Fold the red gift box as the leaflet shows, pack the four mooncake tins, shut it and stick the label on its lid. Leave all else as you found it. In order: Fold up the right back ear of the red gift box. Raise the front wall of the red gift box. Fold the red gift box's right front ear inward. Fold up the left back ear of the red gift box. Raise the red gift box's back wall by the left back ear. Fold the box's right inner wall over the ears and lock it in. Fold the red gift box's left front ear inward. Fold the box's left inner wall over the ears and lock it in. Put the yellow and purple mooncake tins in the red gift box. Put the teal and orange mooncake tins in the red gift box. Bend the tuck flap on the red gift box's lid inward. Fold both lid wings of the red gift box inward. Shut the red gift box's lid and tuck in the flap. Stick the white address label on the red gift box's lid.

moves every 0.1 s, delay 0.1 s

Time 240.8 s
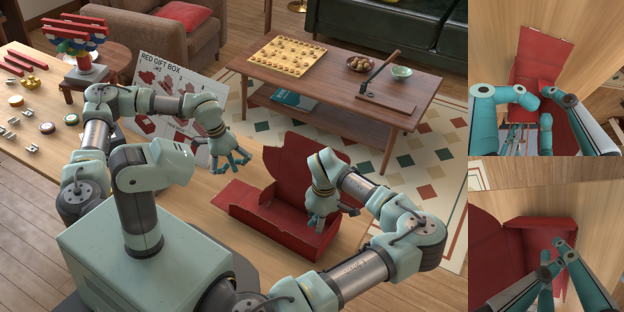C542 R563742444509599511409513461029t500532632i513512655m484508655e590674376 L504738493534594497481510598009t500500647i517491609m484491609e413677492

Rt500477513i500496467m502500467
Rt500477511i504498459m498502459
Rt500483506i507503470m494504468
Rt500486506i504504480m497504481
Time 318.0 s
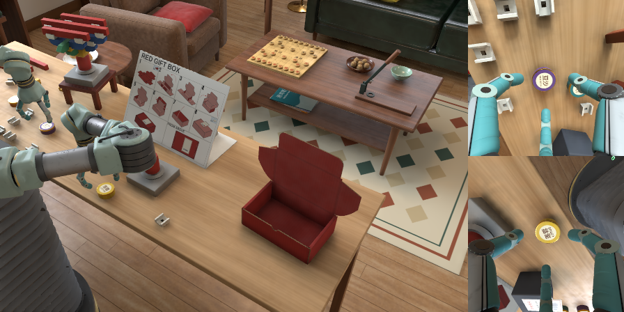C542 R397750498506600507402505519081t500451646i542524646m458525647e442678446 L322750582501599515519485597081t500549646i542475646m458475646e256665577

hold
hold
L500499500
R499498500
hold
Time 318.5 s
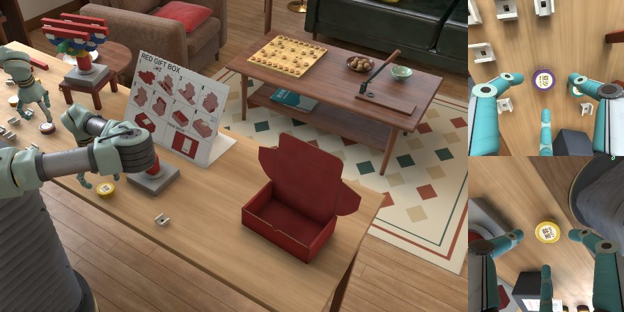C542 R397750499506600507402504519082t500451646i542524646m458525647e442678446 L322751582501599515519485597081t500549647i542476646m458476646e256665577

hold
R499513499t500501500i499500500m501499500 L501513500t500499500i499500500m501500500
R500527498t500503500i498499500m502498500 L502526500t500497500i498501500m502501500
R500534498t500504500i495497500m505497500 L501533500t500496500i495503500m505503500
R500529499t500502500i498499500m502499500e500516503 L501528500501500500500t500498500i498501500m502501500
